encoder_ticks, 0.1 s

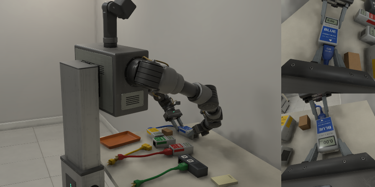R joints 69 4 -125 41 -3 36 -109, 637 26 31, 5 76 -65, 100 -6 0, 60. L joints 68 16 -122 34 -12 57 -129, 639 148 31, -5 -76 -65, -100 6 0, 33. Torso joints 846. Base. Camera -783 -1337 809, 58 77 -26, 80 -60 0
2833,2090,631,2511,2010,2455,807,60,2823,2233,664,2430,1913,2699,579,33,846,0,0,2048

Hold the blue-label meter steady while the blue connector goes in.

2831,2094,634,2514,2015,2457,805,78,2823,2234,665,2428,1914,2704,578,56,846,0,0,2048
